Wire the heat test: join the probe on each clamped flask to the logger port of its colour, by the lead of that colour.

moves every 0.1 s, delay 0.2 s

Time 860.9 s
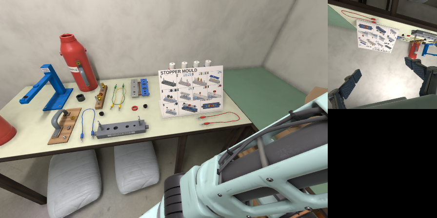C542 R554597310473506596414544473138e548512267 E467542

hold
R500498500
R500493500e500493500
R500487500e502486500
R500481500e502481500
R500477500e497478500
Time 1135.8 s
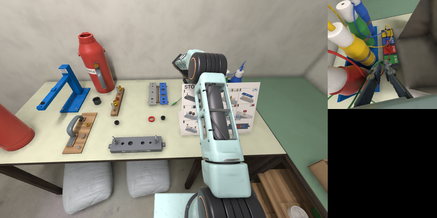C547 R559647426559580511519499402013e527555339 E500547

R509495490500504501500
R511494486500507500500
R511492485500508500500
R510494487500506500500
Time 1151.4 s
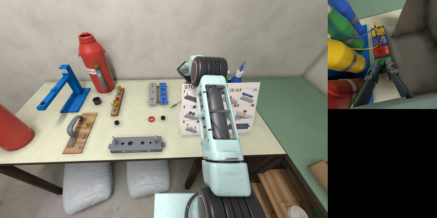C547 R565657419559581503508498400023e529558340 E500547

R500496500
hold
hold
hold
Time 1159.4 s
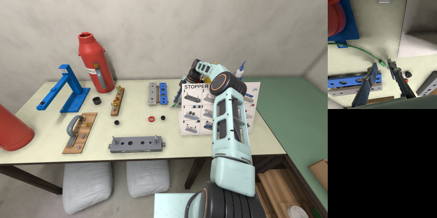C547 R518666419461591489526499403037e551576343 E500547

R500503500
hold
hold
R500503500500500500490
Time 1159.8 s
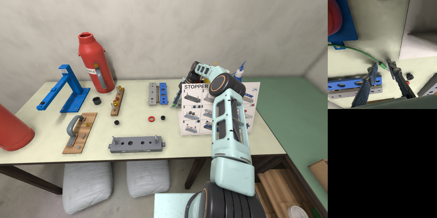C547 R518668419461591490526500403037e551577343 E500547

R500503500500500500490
R500503500500500500490
R500503500500500500490
R500502500500500500490
R500502500500500500479
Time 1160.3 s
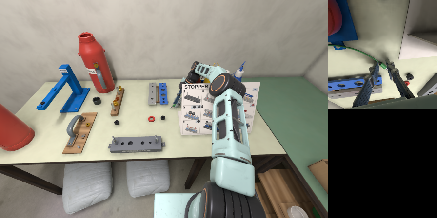C547 R518668419461591490526500403025e551577343 E500547

hold
hold
hold
hold
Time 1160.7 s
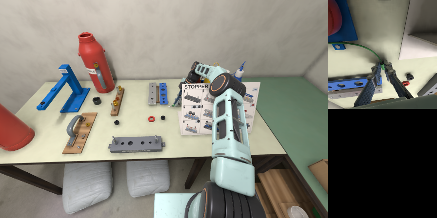C547 R518668419461591490526500403013e551577343 E500547

R499499500
R499494499
R497483499500499499500
R496470499501498498500
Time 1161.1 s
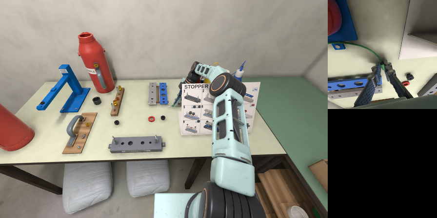C547 R518668419461591490526500403013e551577343 E500547

R493460499502496493500e492471495
R490450500504492488500
R487443501506488482500
R487438501509485477500
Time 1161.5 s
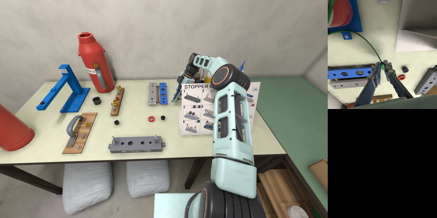C547 R515654418468594491530501405013e549568341 E500547

R491436503511485475500
R498434504513485475500
R506435506514487476500
R514435508516489477500e481461471
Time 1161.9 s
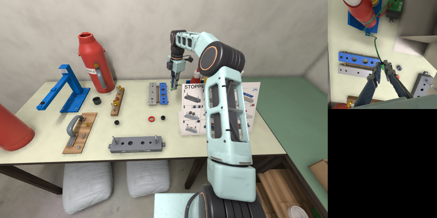C547 R511627419502600502550501413013e534548335 E500547

R522440509517490477500e489463469
R531448508517491479500
R541459509516493480500
R552472509516495482500
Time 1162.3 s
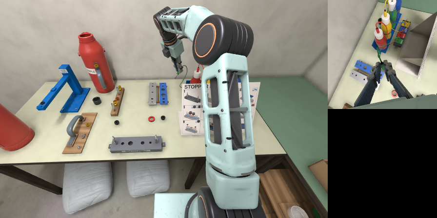C547 R519600423534590529564500423013e525530323 E500547

R560482509516497483500
R564488508516498484500
R563494510514498485500
R560500512511498488500e509499498
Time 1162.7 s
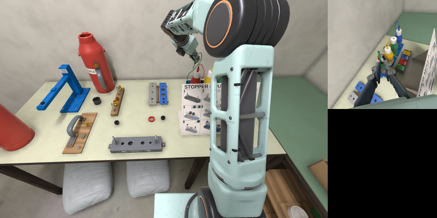C547 R542588426553568551569500428013e526519310 E500547

R556505514509499491500e511505506
R554511516507500494500
R550514517505500496500
R549516518504500496500
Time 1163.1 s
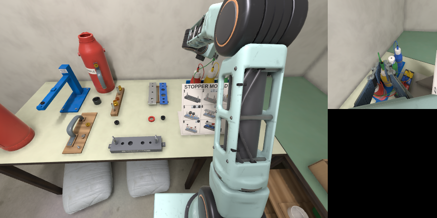C547 R565588431561551561571500430013e529518308 E500547

R545517517504500496500
R538519517503500497500
R529518515
R520518512
